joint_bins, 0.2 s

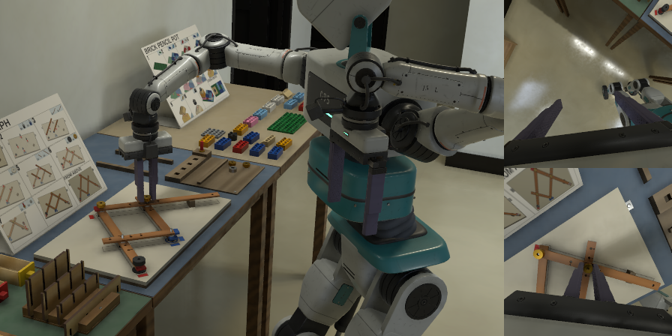R joints 94 53 -107 92 92 -76 121, 491 -310 61, 0 -1 -100, -99 -13 0, 22. L joints 24 119 -1 119 126 -97 25, 282 403 321, 0 0 -100, 0 -100 0, 128. Torso joints 339. Base. Camera 924 1537 942, -34 -86 -39, -94 35 4

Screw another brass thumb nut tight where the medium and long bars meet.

135 127 119 128 133 131 211 0 127 129 129 127 129 127 127 255 126 128 128 128
